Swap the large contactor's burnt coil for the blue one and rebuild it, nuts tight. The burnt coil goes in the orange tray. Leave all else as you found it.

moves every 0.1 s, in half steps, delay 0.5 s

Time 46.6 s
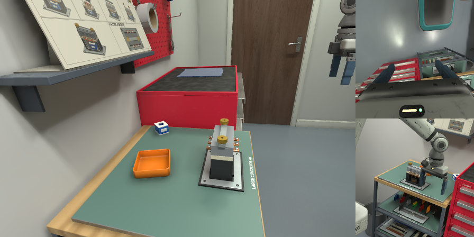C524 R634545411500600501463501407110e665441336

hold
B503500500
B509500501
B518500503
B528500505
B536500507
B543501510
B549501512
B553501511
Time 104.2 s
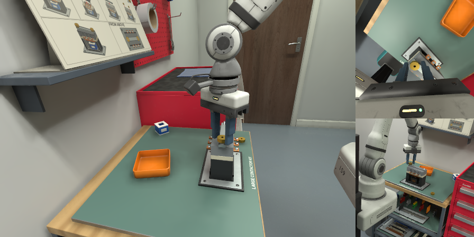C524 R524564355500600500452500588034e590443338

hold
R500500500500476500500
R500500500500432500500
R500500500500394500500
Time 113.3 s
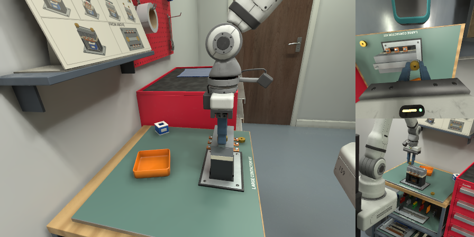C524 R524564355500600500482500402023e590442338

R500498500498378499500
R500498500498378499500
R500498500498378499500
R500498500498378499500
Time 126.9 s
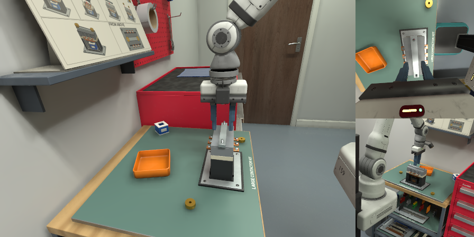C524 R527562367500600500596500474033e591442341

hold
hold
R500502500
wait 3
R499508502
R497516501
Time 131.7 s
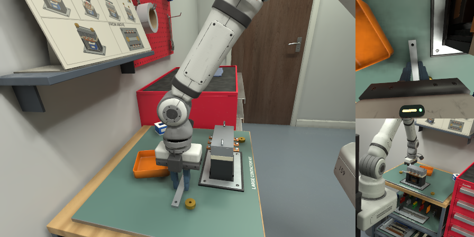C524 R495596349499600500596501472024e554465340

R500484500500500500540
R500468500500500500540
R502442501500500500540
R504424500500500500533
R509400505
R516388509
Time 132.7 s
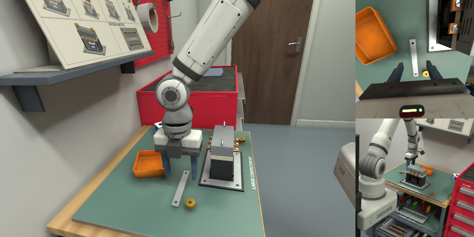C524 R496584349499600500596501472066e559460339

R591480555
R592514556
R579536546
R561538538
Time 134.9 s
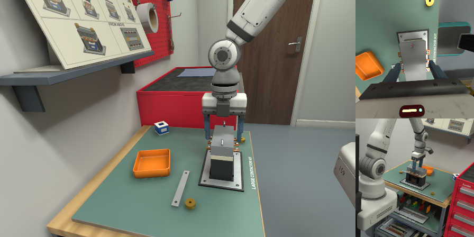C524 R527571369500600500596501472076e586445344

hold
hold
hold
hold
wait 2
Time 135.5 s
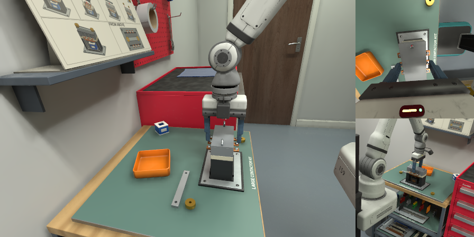C524 R527572369500600500596501472071e585445344

R500500500500500500490
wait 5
R500484500
R500466500
R500438500
R500420500
R499420502
R499434506
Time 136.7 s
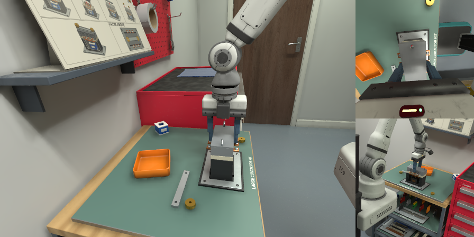C524 R527572369500600500596501472057e585445344

R489458531
R476480560
R464508590
R458530608
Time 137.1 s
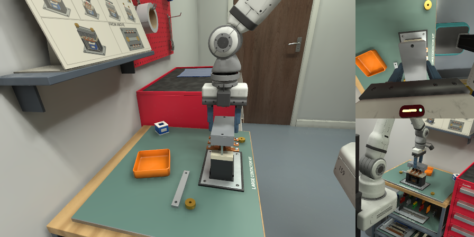C524 R527562369499600500596501472057e592442342

R459552610
R459568606
R465588591
R471602578
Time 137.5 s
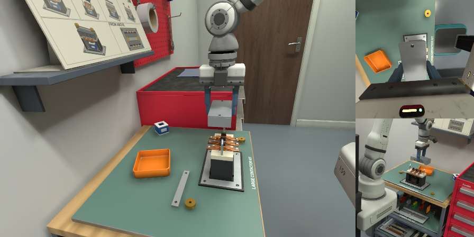C524 R525552374500600500596501472057e595441342

R479608555
R486604536
R493590517
R499574506
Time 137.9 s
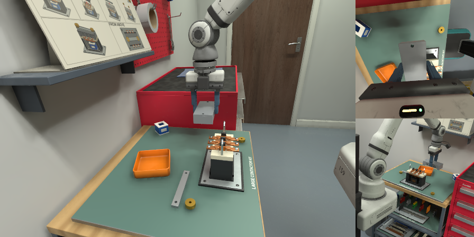C524 R517561395500600500596500472057e581449355

R502550501
R503530499
R500512500
hold
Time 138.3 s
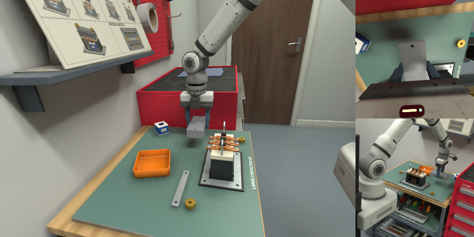C524 R512581408500600500596500472057e569461367

hold
hold
R501502498500500500518
hold
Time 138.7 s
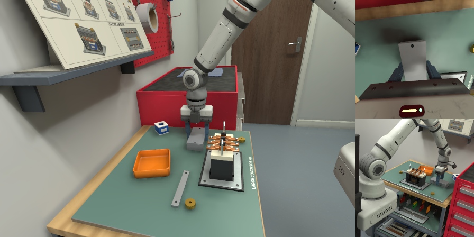C524 R512593408500600500596500472057e564467371

hold
hold
hold
hold
R500488500500500500460
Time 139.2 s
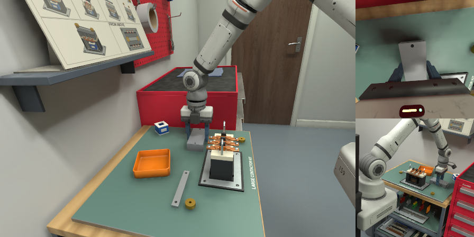C524 R512593408500600501596501472061e564468371

R500472500500500500460
R500444500500500500460
R503420495500500500460
R508400482500500500464
R518392464
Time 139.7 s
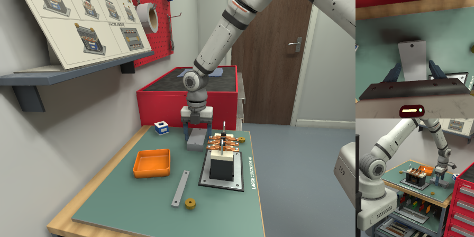C524 R512594408500600500596500472075e564468371

R527396446
R535406432
R543422418
R547438412
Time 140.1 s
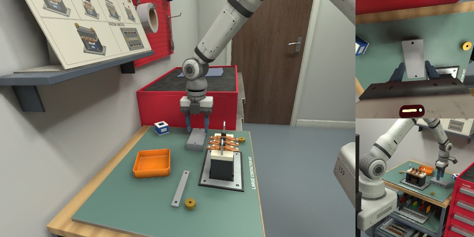C524 R512582408500600501596501472050e568463368

R549470408
R544502412
R534536434
R520554461
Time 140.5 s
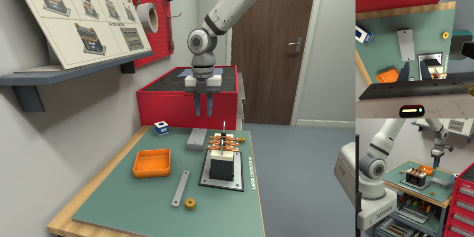C524 R518562397499600501596501472028e580451357

R509550484
R503534495
R501516498
hold
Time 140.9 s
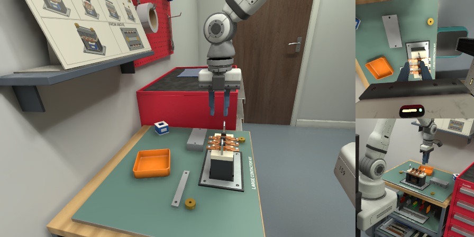C524 R527557379499600501596501472028e592443345

hold
hold
hold
R500510500
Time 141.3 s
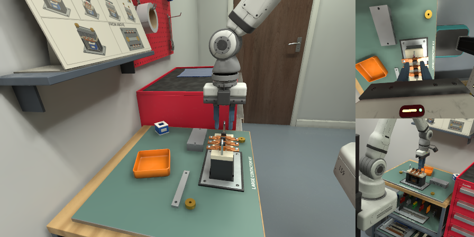C524 R529566375500600500596500472028e590443345

R500518500
R500524500
R500518500
R500510500
R500504500
hold
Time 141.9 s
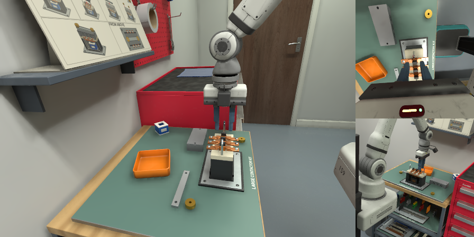C524 R529567375500600500596501472028e589444346

R500500500500498500472
hold
R500500500500500500500
hold
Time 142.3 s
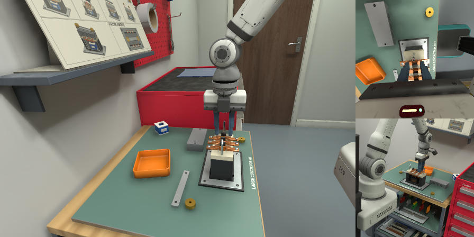C524 R529571375500600500596500472028e587445347

hold
hold
hold
hold
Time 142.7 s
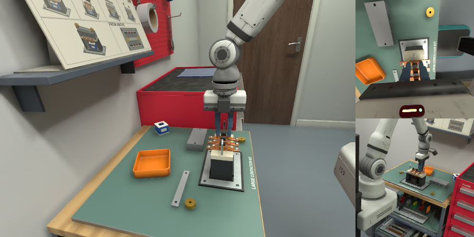C524 R529571375500600500596500473016e586445347

R500486500
R502466501
R500434507
R503414518
R506420545
R509448568
R511506580
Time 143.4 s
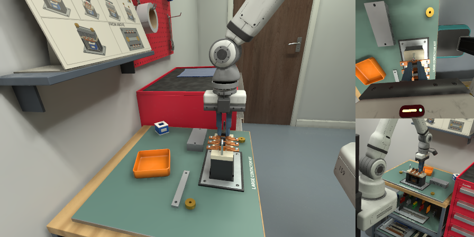C524 R529570375500600500596500473013e587445347

R510558578
R510600562
R507618543
R505622524
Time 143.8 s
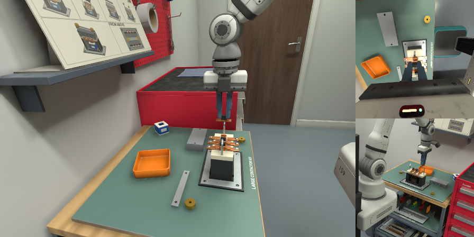C524 R530556379499600501596501473013e595442344

R502612513
R501592505
R502572501
R500550500
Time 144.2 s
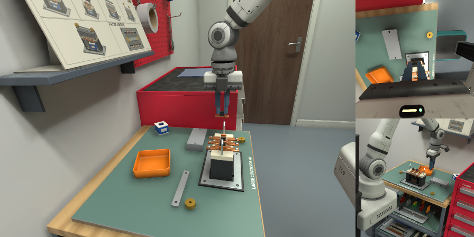C524 R532564394500600500596500473013e589445353

R500532500
hold
hold
hold
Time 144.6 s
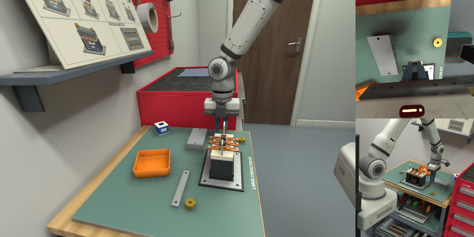C524 R532586398500600500596500473013e578454363

R500500500
hold
hold
R500500500500500500515
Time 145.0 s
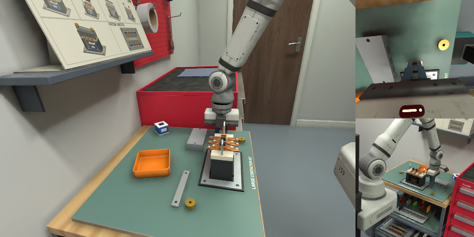C524 R532593398500600500596500473013e574458366

hold
hold
hold
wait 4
R501486498
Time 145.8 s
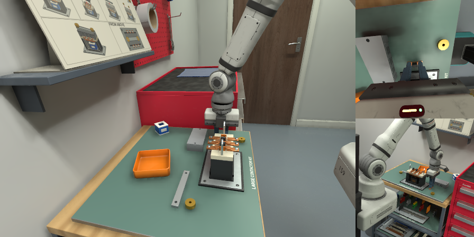C524 R532593398500600500596500473022e574458366

R501468498
R501434498
R499408497
R497384489
R494378475
R490382453
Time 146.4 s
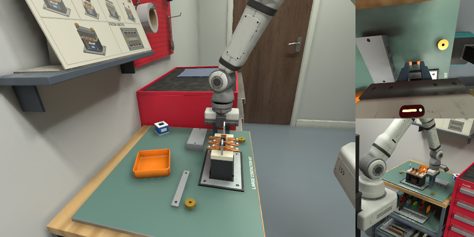C524 R532592398500600500596500473028e574458366

R487400430
R484442405
R481486394
R483528407
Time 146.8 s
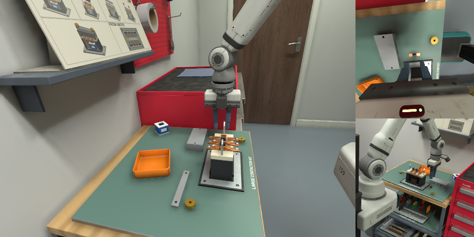C524 R532573396500600501596501473028e583450359

R489550431
R494552462
R497536482
R500518496
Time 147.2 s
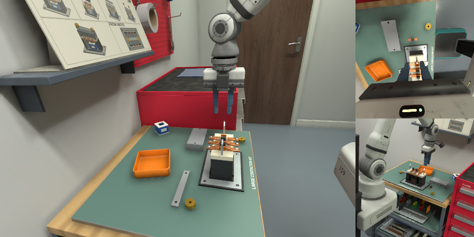C524 R530557381500600501596501473028e594442346

hold
hold
hold
hold
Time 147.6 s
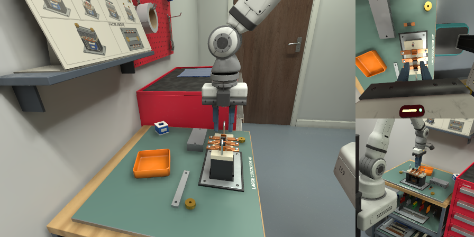C524 R527565369500600501596500473028e590443342

R500510500
R499520502
R500524500
R500520500
hold
R500504500
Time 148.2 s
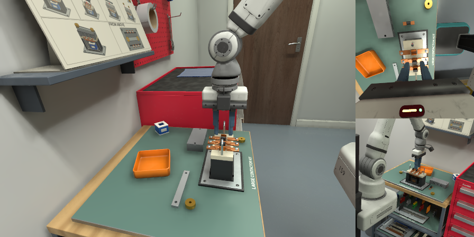C524 R527566369500600500596500473028e589443343

hold
R500500500500500500472
hold
hold
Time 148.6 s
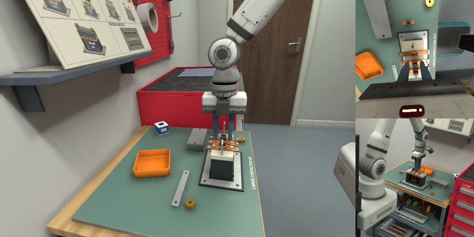C524 R527570369500600500596500473028e586445344

hold
hold
hold
hold
hold
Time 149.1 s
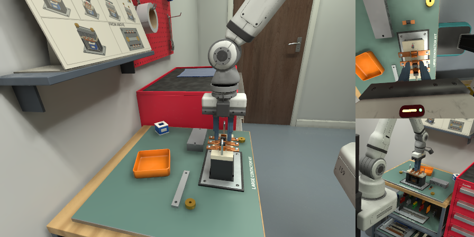C524 R527571369500600500596500473020e586445344

R500488500
R500472500
R502444501
R507426508
R525418533
R547428558
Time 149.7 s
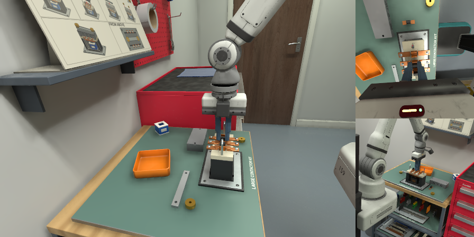C524 R527571369500600500596500473013e586445344

R564462577
R567504583
R559554574
R547588558
